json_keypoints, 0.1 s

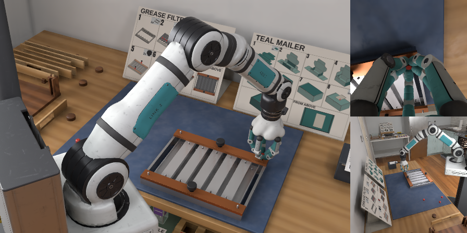R 656 97 869, 0 0 -100, -54 -84 1, 10, tips 0 -12 146, 12 -4 146, 8 11 146, -8 12 145, -12 -4 146. Base. Camera -183 -720 1833, 42 69 -59, 87 -50 4
{"arm": {"points": [656.7, 97.7, 988.8, 664.5, 110.0, 868.7, 648.1, 84.5, 868.9], "thumb": [0.0, -11.9, 146.1], "index": [11.7, -3.6, 146.4], "middle": [7.8, 11.1, 146.4], "ring": [-7.8, 11.6, 145.4], "little": [-12.3, -4.0, 146.0]}, "base": [0.0, 0.0, 0.000]}

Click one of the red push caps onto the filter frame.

{"arm": {"points": [657.3, 99.3, 987.0, 662.5, 107.2, 867.0, 651.7, 90.3, 867.1], "thumb": [0.0, 2.9, 137.2], "index": [-10.0, 3.4, 131.7], "middle": [-5.9, -7.1, 132.3], "ring": [4.8, -3.9, 133.3], "little": [8.4, 3.1, 132.1]}, "base": [0.0, -0.1, 0.000]}
